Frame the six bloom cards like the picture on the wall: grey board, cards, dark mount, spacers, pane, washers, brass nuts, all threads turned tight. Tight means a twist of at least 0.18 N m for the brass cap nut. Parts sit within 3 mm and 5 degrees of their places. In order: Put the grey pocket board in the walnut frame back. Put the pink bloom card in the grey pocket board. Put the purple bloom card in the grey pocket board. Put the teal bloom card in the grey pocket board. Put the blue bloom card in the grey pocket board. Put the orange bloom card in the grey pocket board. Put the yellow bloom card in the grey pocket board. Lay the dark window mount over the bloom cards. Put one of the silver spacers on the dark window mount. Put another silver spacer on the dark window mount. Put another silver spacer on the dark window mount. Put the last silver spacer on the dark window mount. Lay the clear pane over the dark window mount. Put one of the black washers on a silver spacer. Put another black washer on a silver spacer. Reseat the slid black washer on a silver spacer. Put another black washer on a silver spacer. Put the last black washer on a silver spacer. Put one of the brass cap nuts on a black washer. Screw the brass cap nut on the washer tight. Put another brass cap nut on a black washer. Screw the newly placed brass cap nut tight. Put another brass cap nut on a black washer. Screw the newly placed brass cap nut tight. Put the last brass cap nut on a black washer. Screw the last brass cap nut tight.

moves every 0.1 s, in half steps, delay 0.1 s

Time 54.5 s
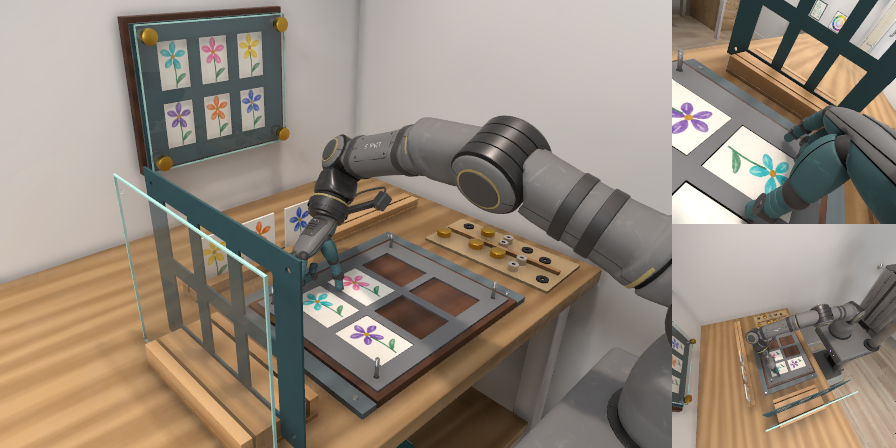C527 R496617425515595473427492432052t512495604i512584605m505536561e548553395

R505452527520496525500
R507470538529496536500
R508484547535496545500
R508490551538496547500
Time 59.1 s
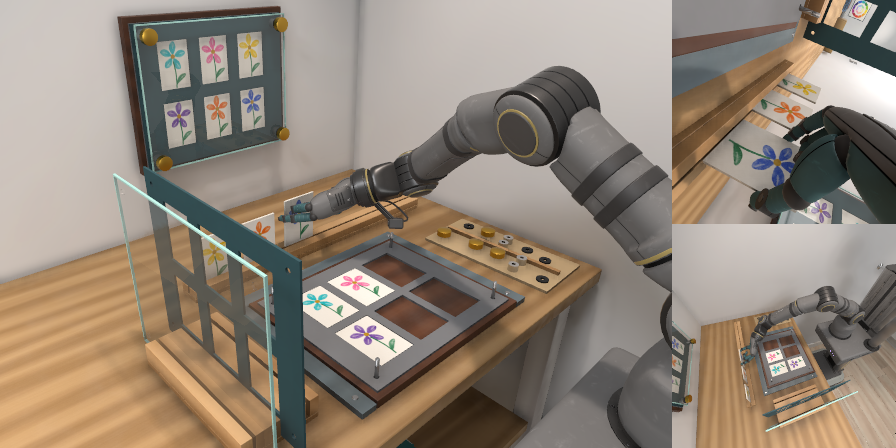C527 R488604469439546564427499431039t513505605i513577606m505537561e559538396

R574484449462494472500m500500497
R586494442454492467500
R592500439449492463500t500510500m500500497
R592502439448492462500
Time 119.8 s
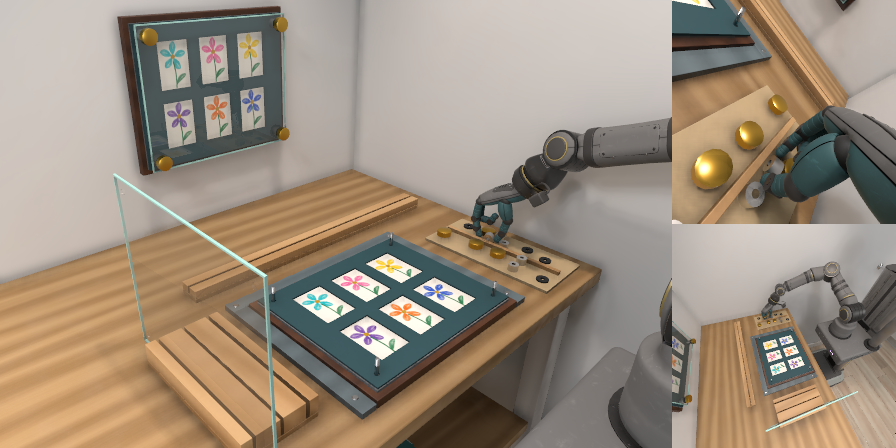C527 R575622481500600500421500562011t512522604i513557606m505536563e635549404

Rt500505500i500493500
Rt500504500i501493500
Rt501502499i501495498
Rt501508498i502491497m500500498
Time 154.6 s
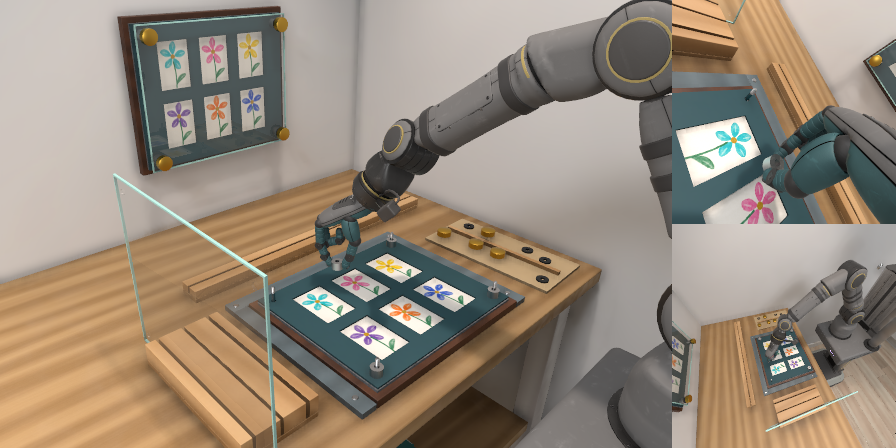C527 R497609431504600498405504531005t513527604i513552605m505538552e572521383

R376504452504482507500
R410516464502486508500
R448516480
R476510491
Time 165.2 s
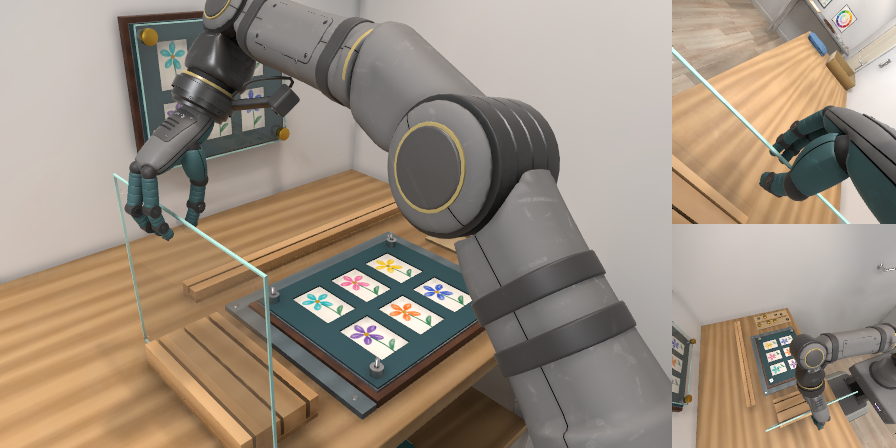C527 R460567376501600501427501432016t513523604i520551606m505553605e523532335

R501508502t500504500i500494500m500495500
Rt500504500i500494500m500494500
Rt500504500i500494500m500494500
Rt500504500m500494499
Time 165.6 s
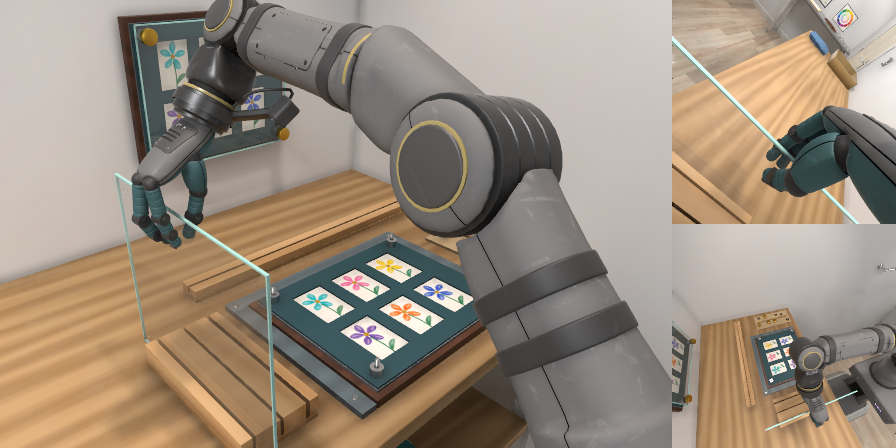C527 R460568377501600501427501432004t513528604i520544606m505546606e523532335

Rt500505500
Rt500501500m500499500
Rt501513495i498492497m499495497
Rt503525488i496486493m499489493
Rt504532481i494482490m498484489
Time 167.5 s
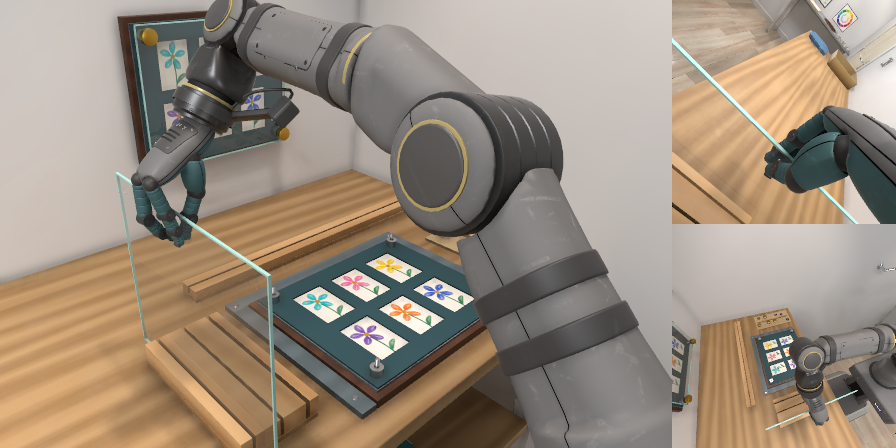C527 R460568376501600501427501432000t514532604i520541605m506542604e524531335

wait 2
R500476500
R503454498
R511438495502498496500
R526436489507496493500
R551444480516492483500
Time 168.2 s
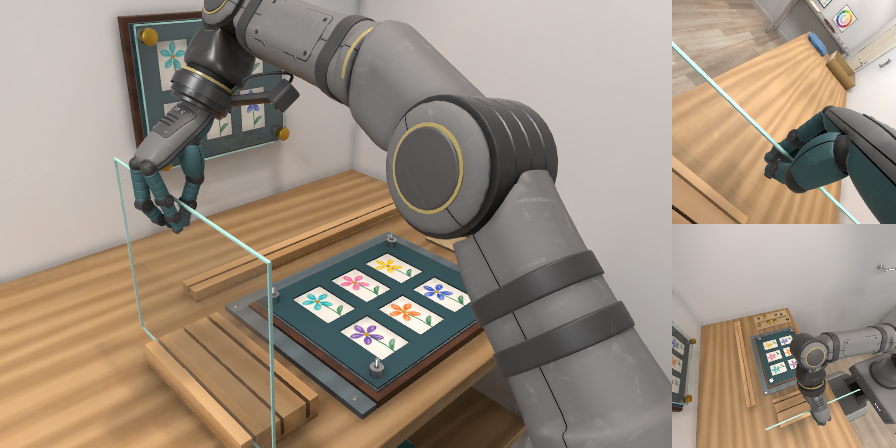C527 R461562376501600501427502432000t514532604i520541605m506542604e523532335

R576450474523488476500
R592462478530488469500
R596472488534488467500
R594484501536490466500
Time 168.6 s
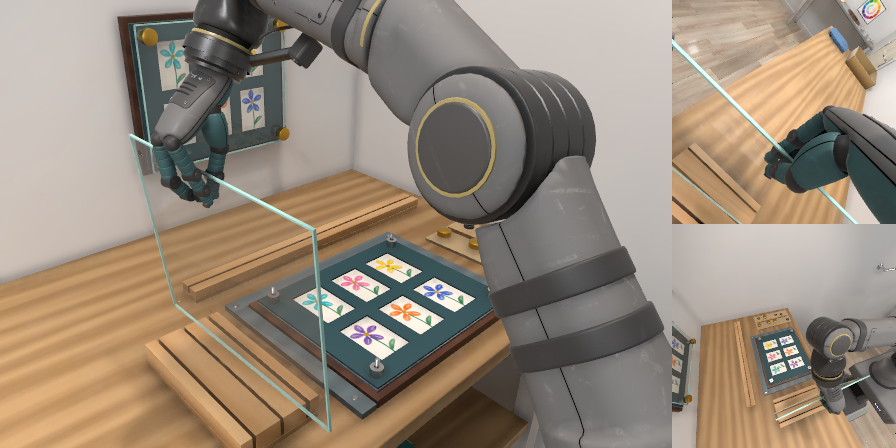C527 R473554373514598515433520429000t514532604i520541605m506542604e528523325

R593494513537492465500
R587502524537492465500
R583508531537492465500
R580514538537492465500
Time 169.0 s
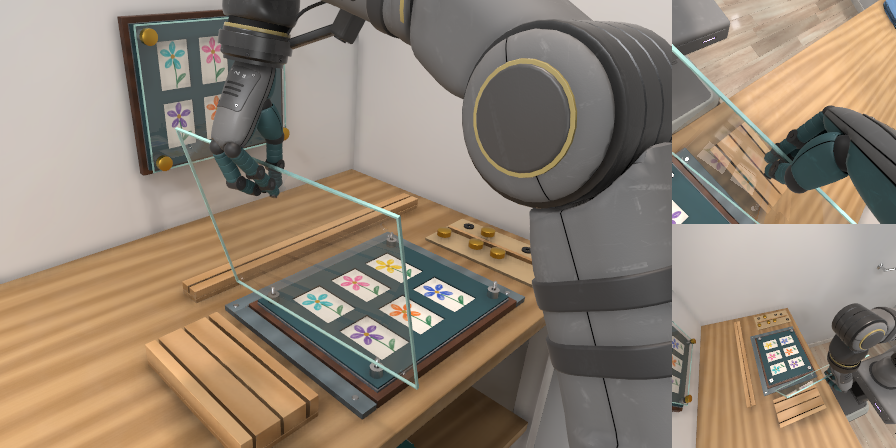C527 R488553376530589536442546433000t514532604i520541605m506542604e532517317

R576520543540492466500
R574526548541490468500
R571530550539486469500
R569534551540482470500
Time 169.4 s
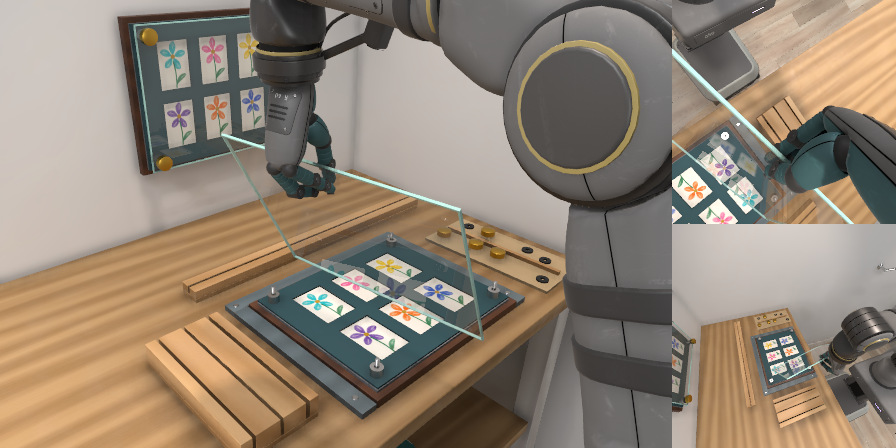C527 R501556384542572555455569443000t514531604i520541605m506542604e535514311

R566536551539480471500
R562538551540476473500
R559540550539474476500
R557542547537470480500
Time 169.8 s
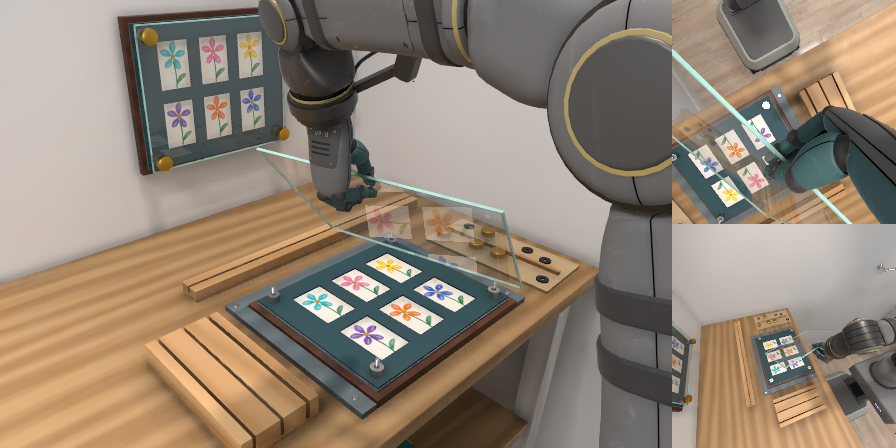C527 R512562393545551573473586456000t514531604i520541605m506542604e539512306

R555542544536468482500
R550542540534466486500
R548540536532464487500
R543540532530462491500
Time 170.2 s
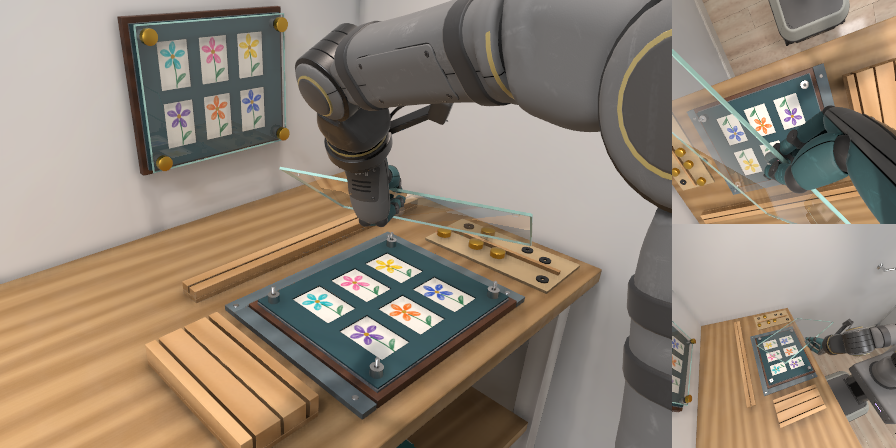C527 R521568400534532588488595471000t514531604i520541605m506542604e542511301

R540538527528460492500
R535536523525460494500
R533534519524460497500
R532530518522460498500
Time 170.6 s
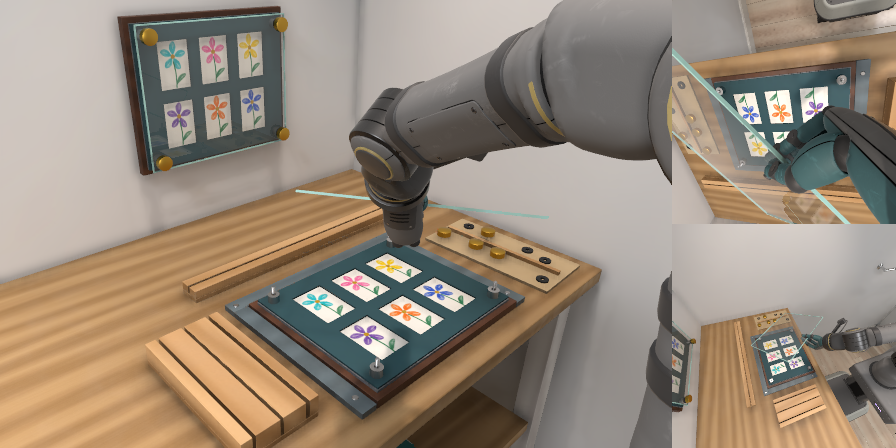C527 R527573405515517597497599483000t514531604i520541605m506542604e545511297

R530530514521460499500
R529526513519460500500
R528526511517460501500
R527524509515460502500
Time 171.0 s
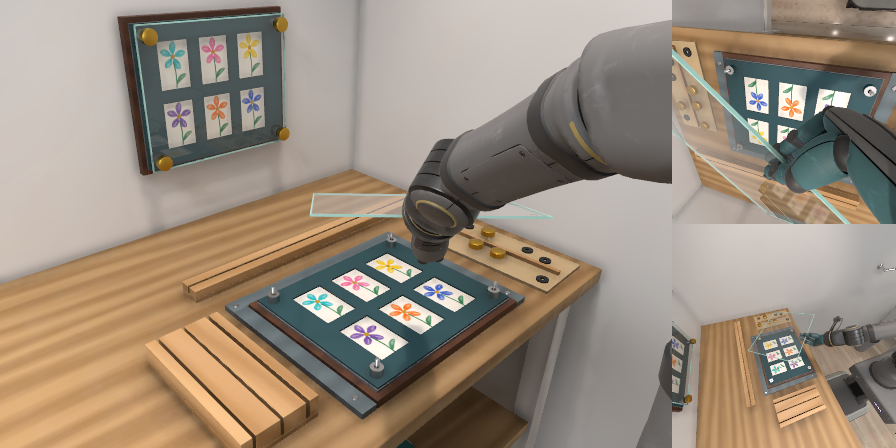C527 R530578408496507600500600493000t514531604i520541605m506542604e546511296

R526522508515458502500
R525520506514458503500
R524518504512458504500
R523518502512458504500
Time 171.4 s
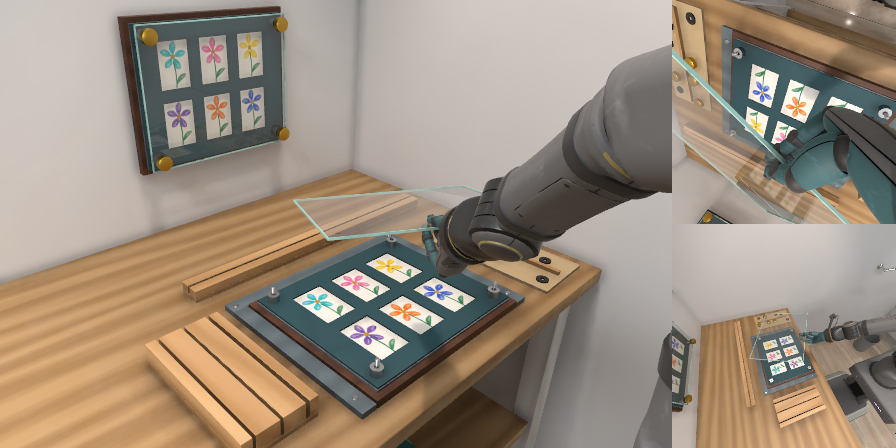C527 R534582409473499596499600501000t514531604i520541605m506542604e546511299

R522520501510456505500
R522520501510454505500e494512558
R521520499510454505500e494516567
R516526499508458505500
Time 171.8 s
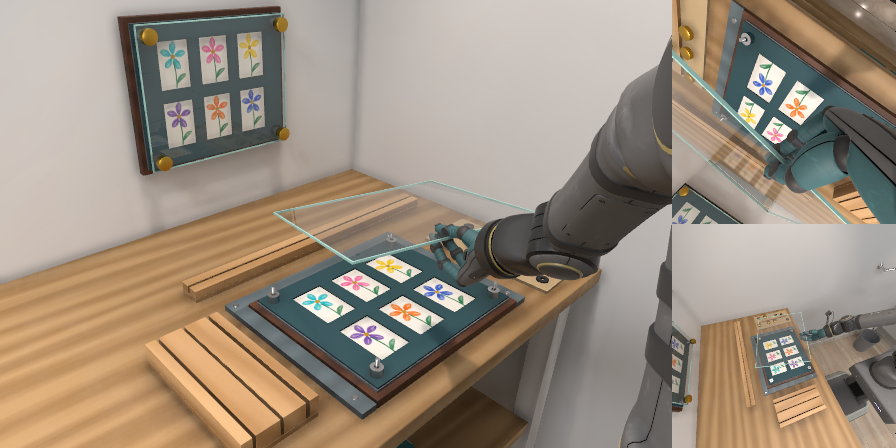C527 R537586409448492585495600506000t514531604i520541605m506542604e546513309

R515532498508464505500
R511544498505476504500
R504550500
R503540501
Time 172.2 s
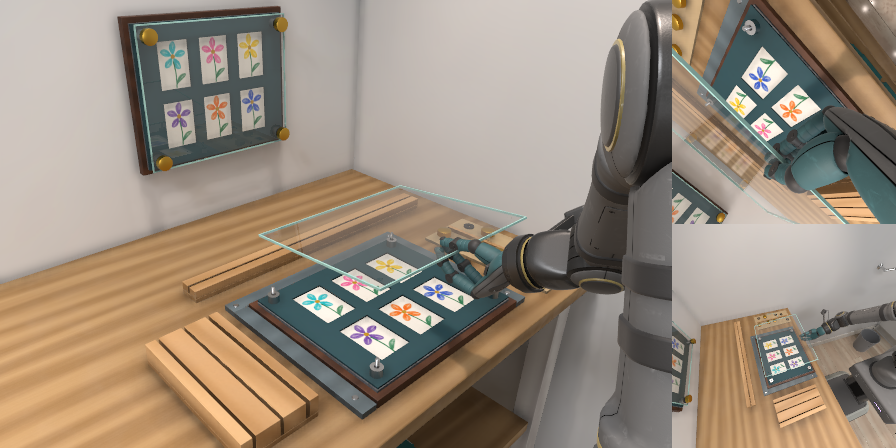C527 R538590408434489574492599508000t514531604i520541605m506542604e546515317

hold
R500508500503500501500
hold
hold
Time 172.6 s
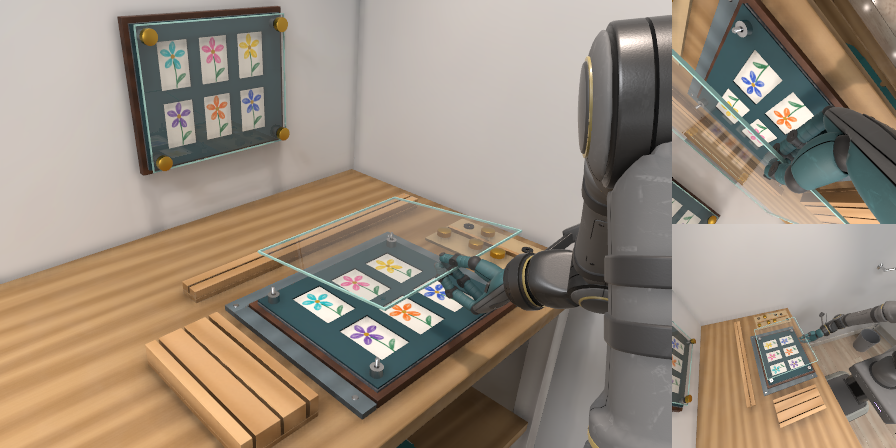C527 R539595408432488573492599508000t514531604i520541605m506542604e545518322

hold
R496516498
R495532496500500500500
R494544494
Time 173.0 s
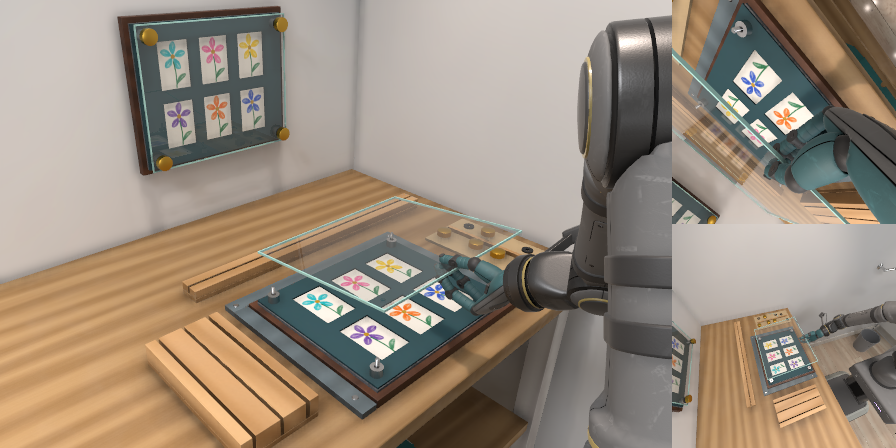C527 R539597408432488573492599509000t514531604i520541605m506542604e545518324

R495546496
R496546498
R497542499
R498530501
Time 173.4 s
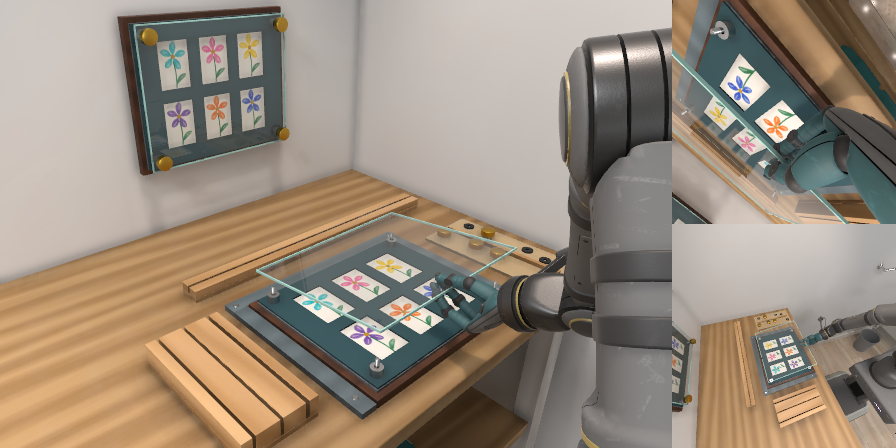C527 R538604407432489573492599508000t514531604i520541605m506542604e545522329

hold
R500504500
hold
hold
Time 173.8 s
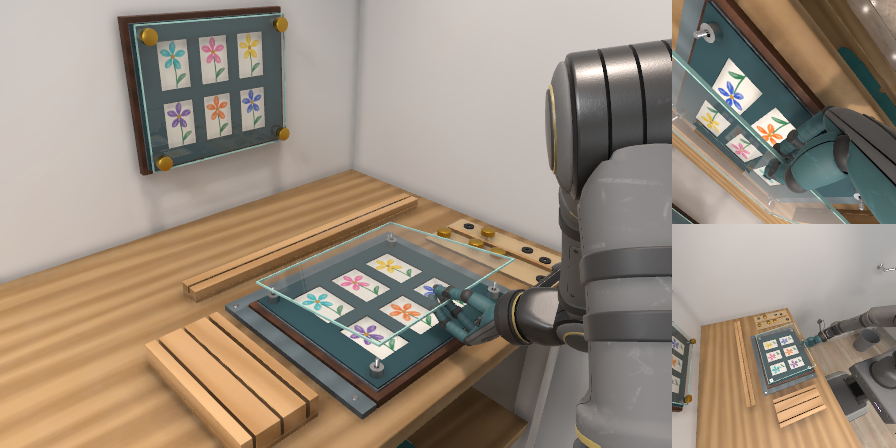C527 R538607407432489573493599508000t514531604i520541605m506542604e545523330

R500502500
R498508501
R498512501
R498514501501500502500
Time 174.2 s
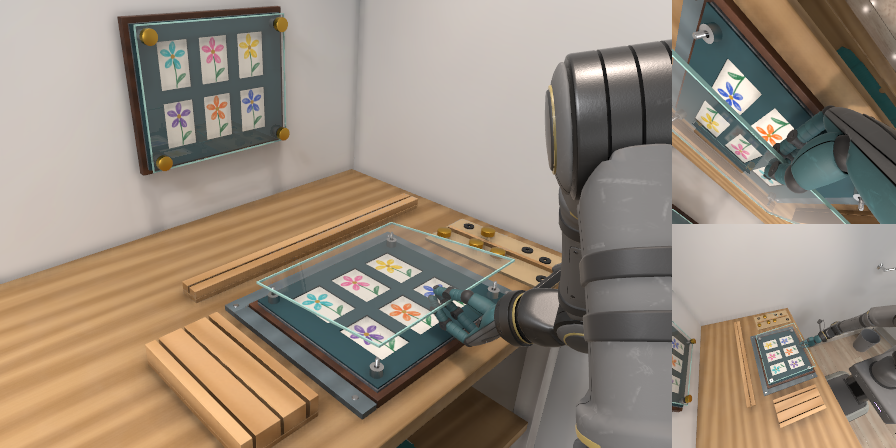C527 R538608407432489573492599508000t514531604i520541605m506542604e545523331

R500516500
R500514500
R500510500
hold
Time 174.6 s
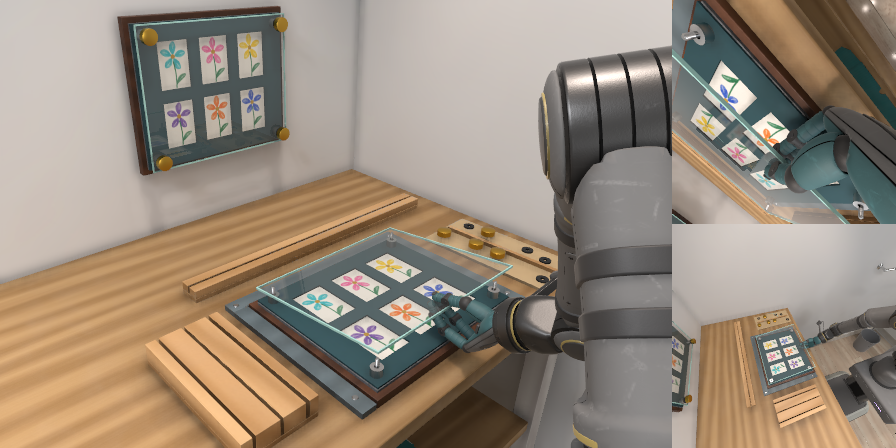C527 R538611407432489573492599508000t514531604i520541605m506542604e545525333

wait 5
R498500501
hold
hold
hold
R500504500499500498500
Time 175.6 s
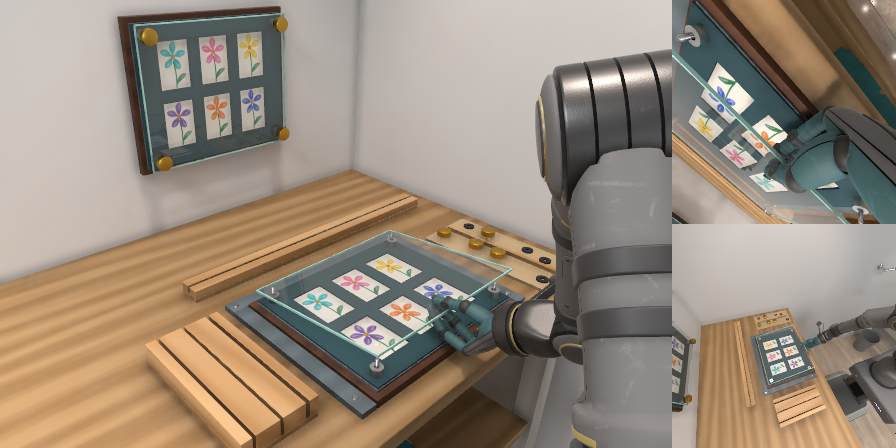C527 R538611407432489573492599508000t514531604i520541605m506542604e545525334

R500508500495500496500
R500508500489500490500
R500506500483500484500
R500504500478500480500
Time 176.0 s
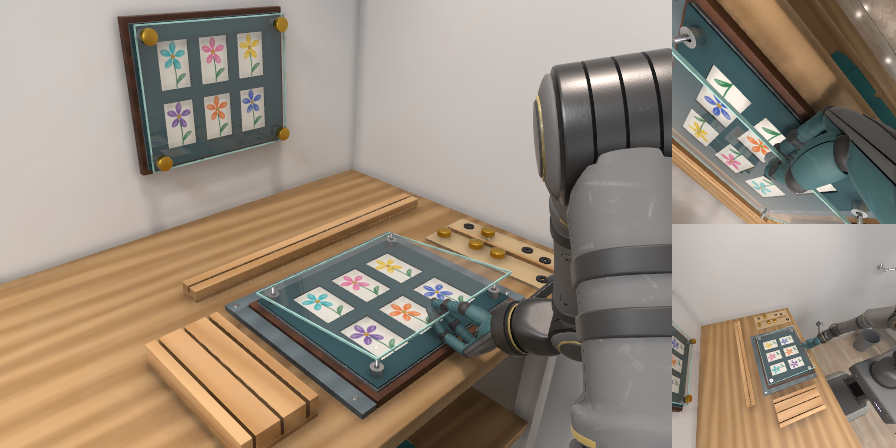C527 R538613407432496573497600503000t514531604i520541605m506541604e544524333

R500504500476500477500
R500504500474500476500
R500504500474500476500
R499504503476500477500
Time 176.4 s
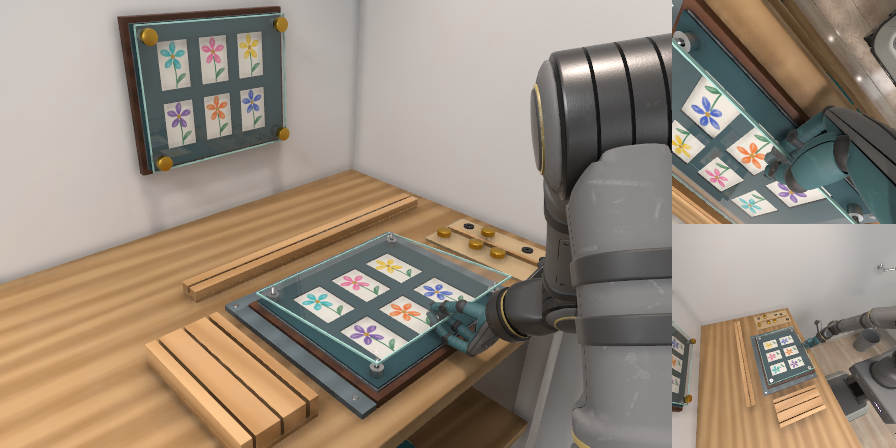C527 R538614407432515572510599488000t514532604i520541605m506541604e541522329

R499504503477500479500
R499504503477500479500
R499506503478500480500
R499506503482502483500
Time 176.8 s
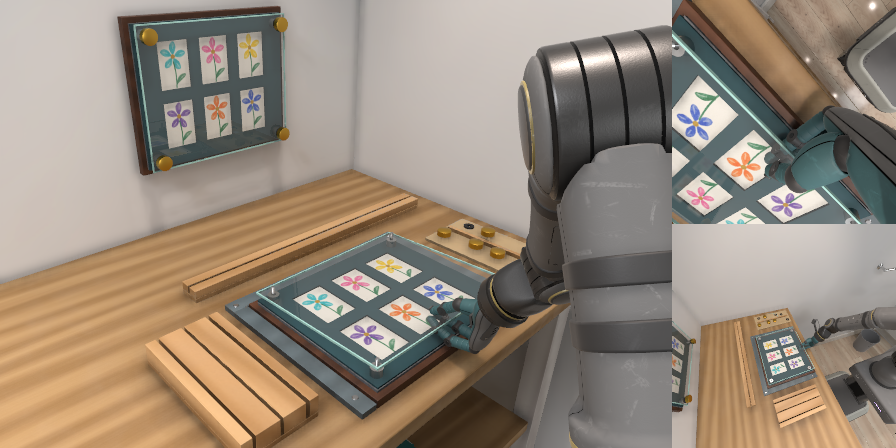C527 R538616407435532569521595476000t513532604i520541605m506541604e539521327

R497506502486500485500
hold
Rt505531483
hold
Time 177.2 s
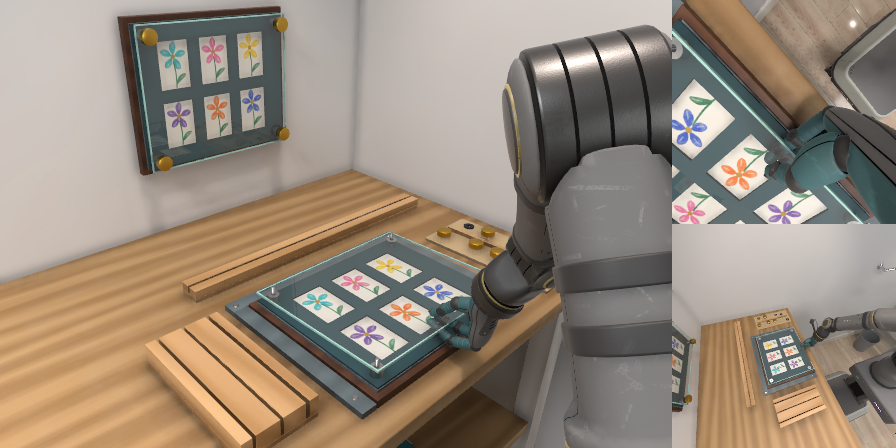C527 R538616407437539568526592472000t514532604i521542605m506541604e537521327

Rt504532483
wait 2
Rt503532483
Rt497500498i499508501m501503502
Rt495487499i499509502m501505504
Rt496488498i498509501m501506504
Rt498485499i497506500
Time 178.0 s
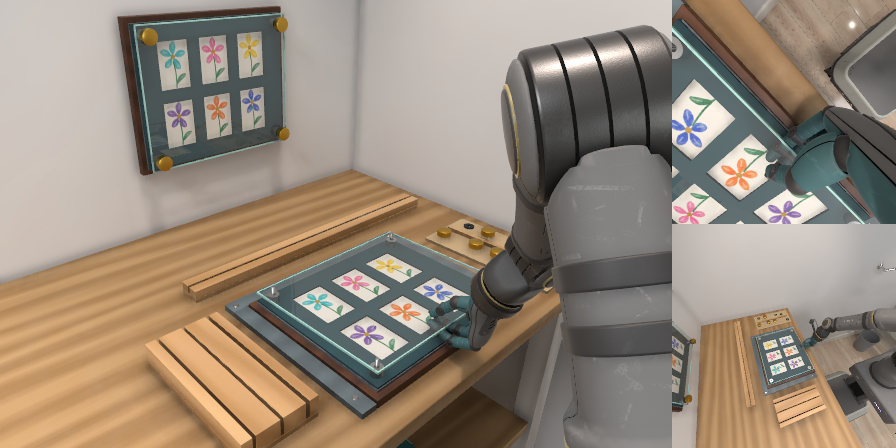C527 R538616407437539567527592471007t511527603i520548607m507544607e537521327

R498504501497500499500t502497501i498498499m500502500
Rt503503502i499496499m499499498
Rt503506501i500495499m499499497
Rm499499497
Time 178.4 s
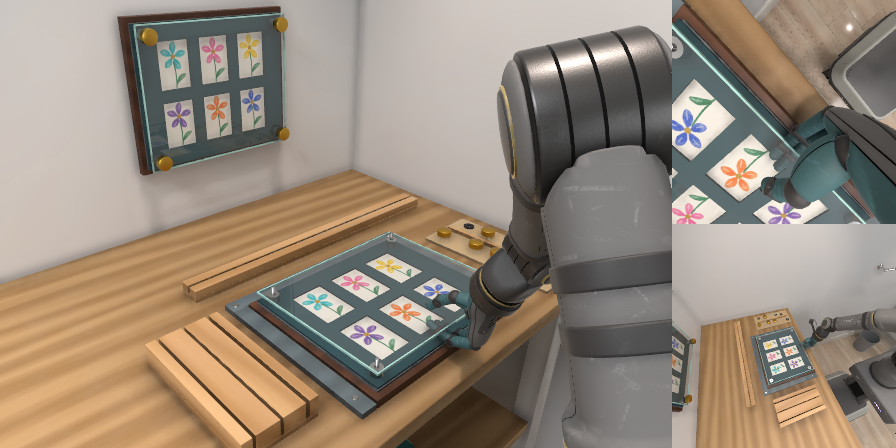C527 R538616407438541567528591470012t512521604i517548606m506543606e536521327

Rt501503500m500500497
Rm500501500
Rm501503502
Rm502505504
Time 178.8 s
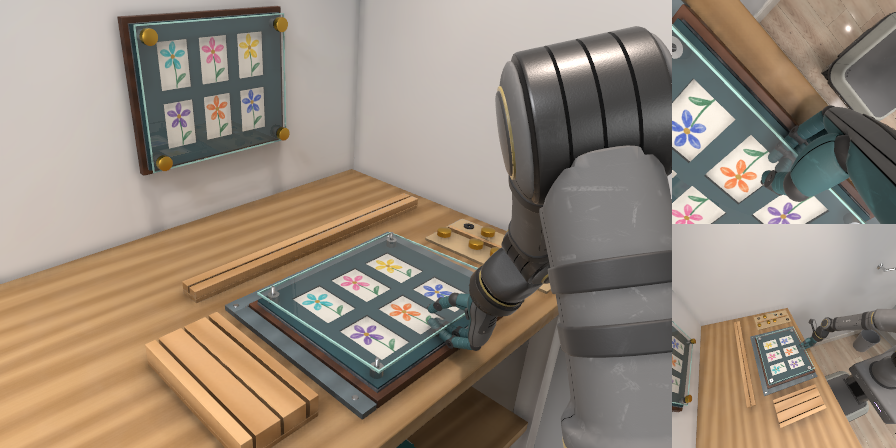C527 R538617407438541567528591470006t513524604i518546605m505541603e536521327

Rm502505504
Rm502506504
hold
R503502498m500505502
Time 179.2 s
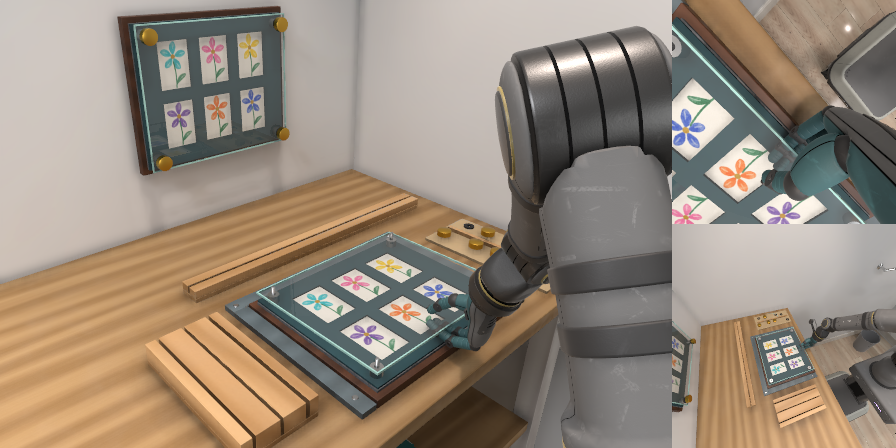C527 R538617407438541567528591470007t513525604i518546605m507544607e536521327

R506504494m499503500
R512506488m499502499
R514508484m499502498
R516510483m500503498
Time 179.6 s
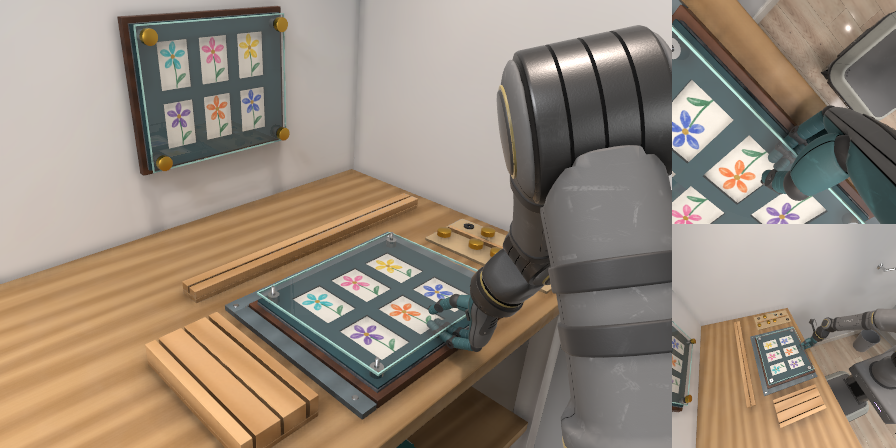C527 R539617406438541567528591470006t513525604i518545605m506542606e537521327

R516510483
R516508483m502508502
R517508482m503510506
R517506482t500501500m504509505
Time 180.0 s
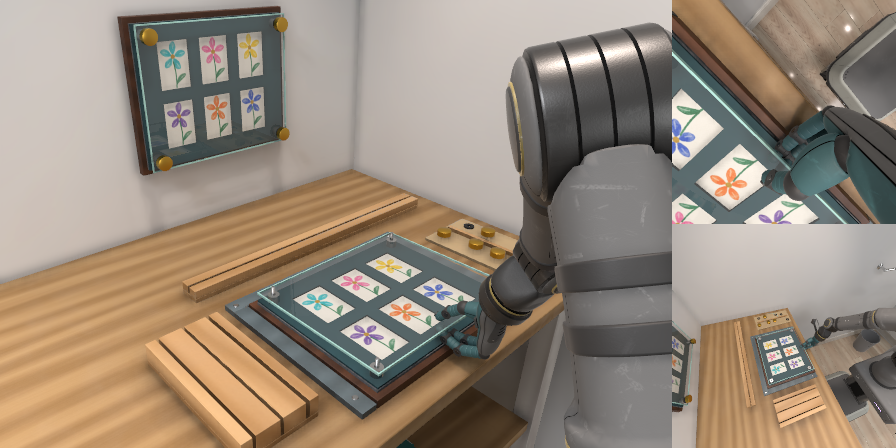C527 R541618404438541567528591470006t513525604i518545605m505540602e538521327

R517502482m503504503
R521496477m501501503
R525486473m499499501
R523464476t500499500m497498499
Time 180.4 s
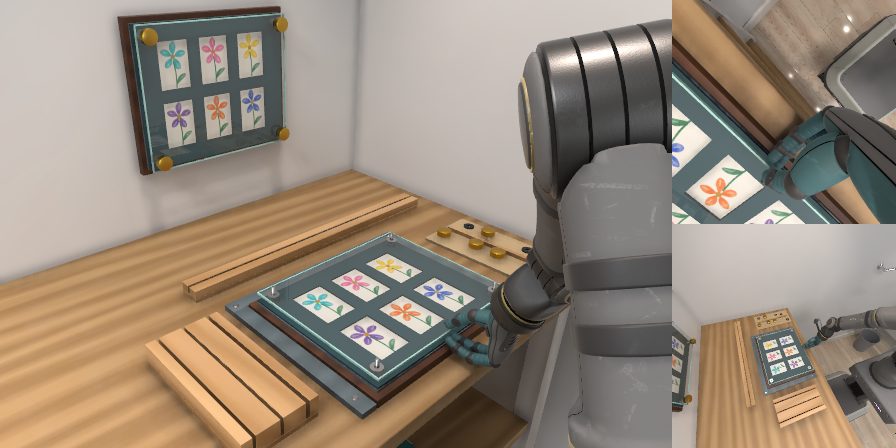C527 R544618400438541567527591470008t513525604i518545605m508548608e540519325

R517440482m497498497
R508432490m497499497
R503440493
R501460497
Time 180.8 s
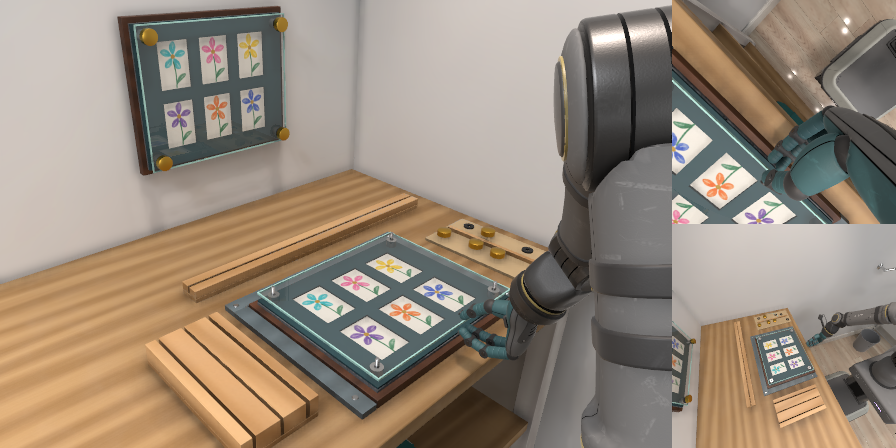C527 R547611397438540567527591470008t513525604i518545605m505545606e541516319

hold
hold
hold
hold
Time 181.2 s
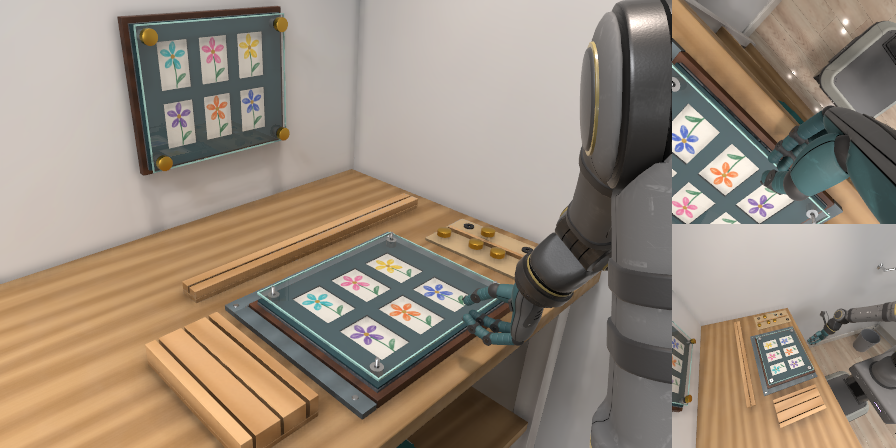C527 R547606397438541567527591470008t513524604i518545605m504545605e542515315

hold
Rt499497501i500505501m500499499
Rt499488502i499518503m500492491
Rt500478502i498531502m501488475
Rt501474500i497533499m501491467
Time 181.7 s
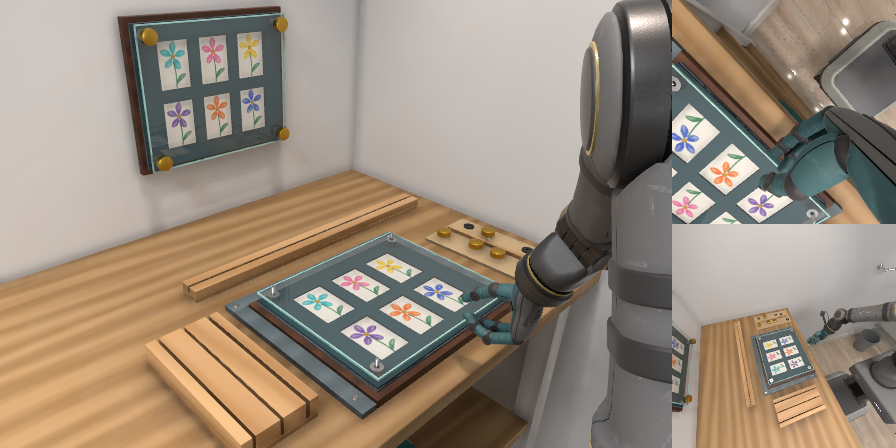C527 R547606397438540567527591470023t512514606i517562608m504537594e542515315

Rt501476497i496526496m501499469
Ri497515496
hold
Rm500501498
